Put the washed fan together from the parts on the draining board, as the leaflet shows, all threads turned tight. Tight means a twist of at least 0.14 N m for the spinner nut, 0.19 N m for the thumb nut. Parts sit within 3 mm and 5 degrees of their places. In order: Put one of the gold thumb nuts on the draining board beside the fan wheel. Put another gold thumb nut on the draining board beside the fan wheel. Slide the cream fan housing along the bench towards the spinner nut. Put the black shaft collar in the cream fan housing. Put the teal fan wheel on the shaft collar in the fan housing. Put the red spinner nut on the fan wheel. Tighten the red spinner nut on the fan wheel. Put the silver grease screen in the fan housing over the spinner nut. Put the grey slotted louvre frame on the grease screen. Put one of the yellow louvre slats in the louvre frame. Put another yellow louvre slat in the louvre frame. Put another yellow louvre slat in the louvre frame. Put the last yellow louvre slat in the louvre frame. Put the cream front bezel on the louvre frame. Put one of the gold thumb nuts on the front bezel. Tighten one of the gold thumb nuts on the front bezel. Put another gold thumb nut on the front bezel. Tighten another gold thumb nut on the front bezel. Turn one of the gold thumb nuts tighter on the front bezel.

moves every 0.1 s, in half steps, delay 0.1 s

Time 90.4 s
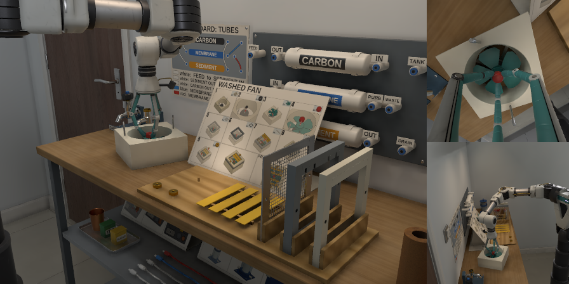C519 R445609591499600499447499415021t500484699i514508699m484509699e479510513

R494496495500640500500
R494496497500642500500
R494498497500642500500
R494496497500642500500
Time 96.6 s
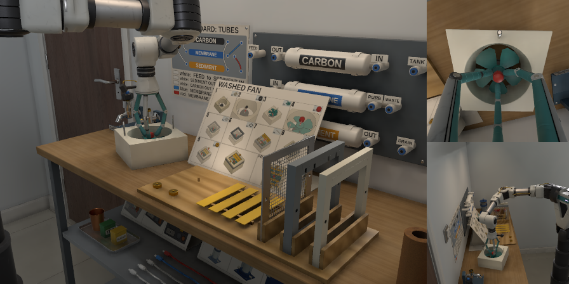C519 R445609591500600500504500600029t500479700i518510700m481511699e479509514

Rt500505500m504498500
Rt500500499m504497500
Rt500503499i495497499m503498499
Rt500507498i490494497m507495497
R496496500500506500500t500509497i488493496m509495496
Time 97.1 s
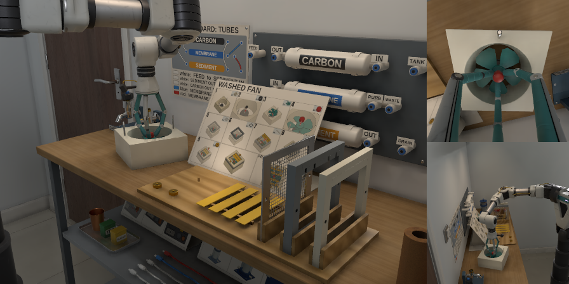C519 R445609591500600500504500600024t500482699i517510700m485509700e479509514

R496496500500546500500i489494496
R496496500500590500500e500500500
R498496500500624500500t500508498m509494497
R498496500500638498500i489494496m509493497
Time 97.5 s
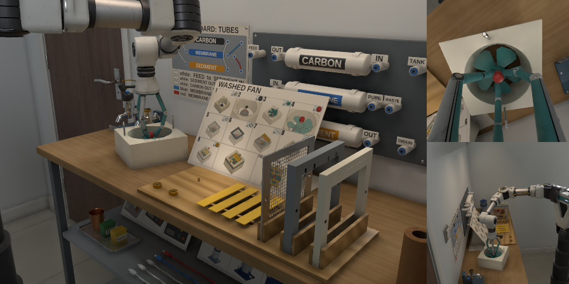C519 R445609591500600500534500594022t500484699i516509700m485509699e479509514

R498496498500642498500i488494496
R498496498500644498500t500509498e502496496
R498496498502644500500t500510497i487495496m510493496
R498496498502644500500i486495495
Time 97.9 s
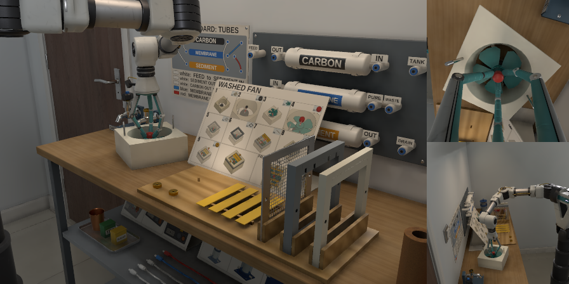C519 R445609591500600500592500540022t500483699i517508700m485509699e479509514

R498496498500644500500t500511497i485494495m511492496
R498496498500644500500t500512496m512492495
R498496498500644500500e500500500
R498496498500644498500
